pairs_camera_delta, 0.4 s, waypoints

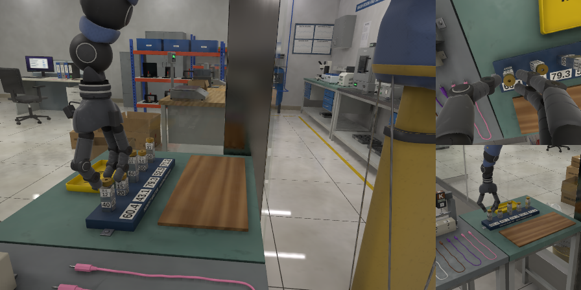R -256 70 607, -3 95 31, 36 -28 89, 27, tips 0 -25 177, 15 24 178, -15 24 178. Base. Camera 373, 3 -95 -31

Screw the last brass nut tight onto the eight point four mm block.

position x=+2 y=+0 z=+0 rotation rx=+1.1 ry=-47.0 rz=-15.2 grip=-1 thumb thumb_x=+0 thumb_y=+0 thumb_z=+0 index index_x=+0 index_y=+0 index_z=+0 middle middle_x=+0 middle_y=+0 middle_z=+0 | base forward=+0 left=+0 turn_left=+0.0
